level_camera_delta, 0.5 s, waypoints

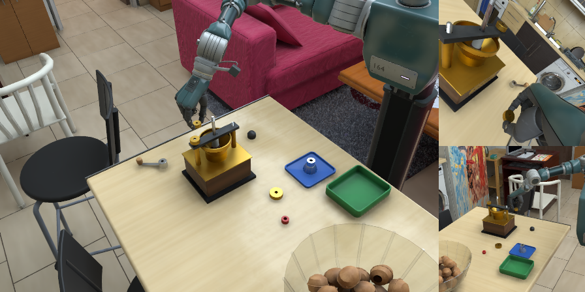R -117 720 899, 1 100 1, -70 1 -71, 9, tips 15 30 124, 16 63 126, 7 45 63, -10 43 56, -22 42 51. Camera 796, -5 67 74, 100 7 0

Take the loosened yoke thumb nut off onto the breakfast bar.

R492556508500510500491t501517495i502484495m500500500r500500500l500500500
